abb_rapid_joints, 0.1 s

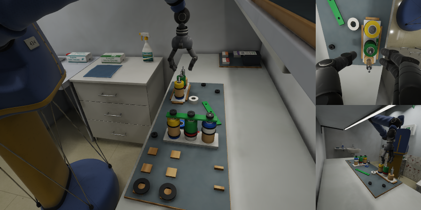R joints 111 10 -119 88 -66 21 12, 820 51 185, 0 0 -100, -91 41 0, 63, tips 0 -43 176, 15 42 178, -15 42 178. Torso joints 704. Camera 561 -896 600, 9 82 -56, 98 -16 -8
MoveAbsJ [110.7,9.7,-118.8,87.7,-65.7,21.0,11.6], vmax, fine, tool0;
g_MoveTo 63.3;
Set_thumb [0.0,-43.5,176.4];
Set_index [15.2,42.1,178.1];
Set_middle [-15.2,42.5,177.8];
Set_torso [703.7];

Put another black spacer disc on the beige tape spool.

MoveAbsJ [112.1,15.0,-119.2,93.4,-66.0,20.0,11.3], vmax, fine, tool0;
g_MoveTo 63.8;
Set_thumb [0.0,-43.6,176.5];
Set_index [15.2,43.2,178.1];
Set_middle [-15.2,42.8,177.8];
